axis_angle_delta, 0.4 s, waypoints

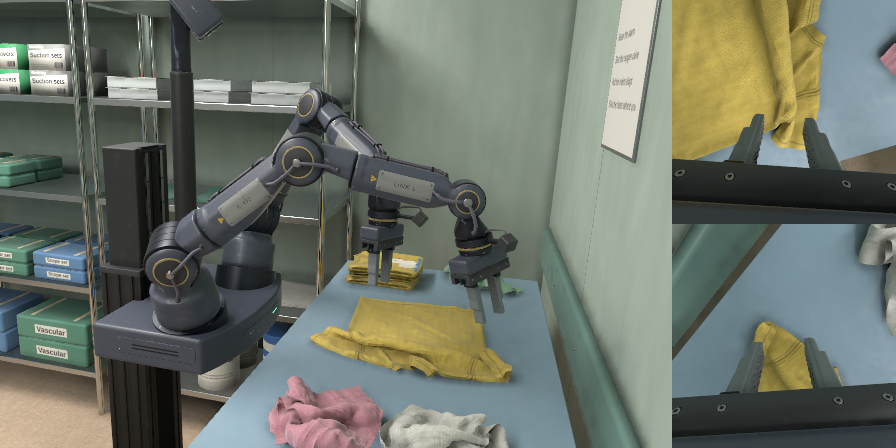R 691 -131 1001, 28 0 -96, -63 -76 -18, 42. L 455 -19 1001, 0 -9 -100, -35 -93 8, 40. Base. Camera 664 -1173 1409, -25 94 -24, 96 27 3

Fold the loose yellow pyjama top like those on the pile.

right position: -0.9 1.0 -3.9; rotation: 0.14 0.32 -0.94 15.8; gripper: 3.9
left position: -0.9 -2.1 -3.9; rotation: -0.19 -0.18 -0.97 26.1
base: 0.0 0.0 0.0
